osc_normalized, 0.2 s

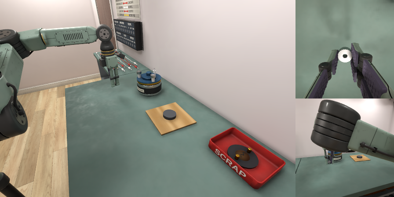R 672 176 68, 1 1 -100, -13 -99 -1, 23. Base. Camera 319 -465 403, 58 61 -54, 71 -70 -4

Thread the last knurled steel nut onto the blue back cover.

[0.073, -0.046, 0.260, 0.003, -0.003, 0.225, 0.71, 0.000, 0.000, 0.000]
